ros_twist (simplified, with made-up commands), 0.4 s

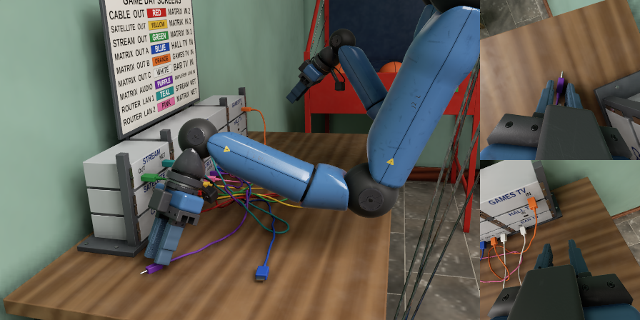R 486 -421 173, 67 -12 -73, -17 -98 0, 32. L 573 361 29, 25 43 -87, 86 -51 0, 24. Base. Camera 165 1048 446, 31 -90 -30, -95 -31 -6

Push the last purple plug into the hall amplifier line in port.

right_twist: {linear: {x: 0.000, y: 0.000, z: 0.000}, angular: {x: 0.00, y: 0.00, z: 0.00}}
right_gripper: {position: 0.032}
left_twist: {linear: {x: 0.007, y: 0.012, z: -0.023}, angular: {x: 0.00, y: 0.01, z: 0.00}}
left_gripper: {position: 0.000}
cmd_vel: {linear: {x: 0.000, y: 0.000}, angular: {z: 0.000}}
